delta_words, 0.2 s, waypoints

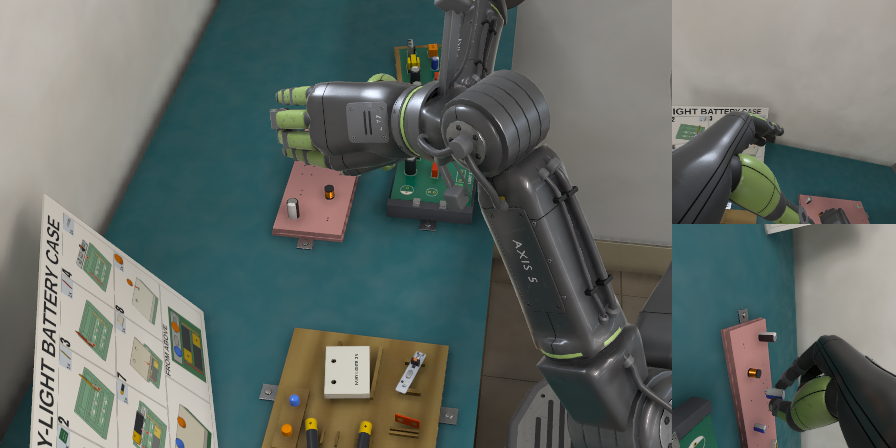R -16 931 1045, -18 75 64, -96 -1 -26, 1, tips 15 34 124, 16 58 126, 6 44 67, -10 40 59, -21 40 54. L -20 560 726, -6 55 83, 100 -1 8, 96, tips 15 12 123, 21 -106 124, 4 -106 125, -13 -107 122, -28 -104 102. Base. Camera 1022, -4 71 70, 100 5 0

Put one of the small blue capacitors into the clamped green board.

R right 38 up 1 away 27 ccw 19 tipright 1 close 1t501509498i501491497m500500497r500501498l500501498 L right 0 tipaway 0 B500500500
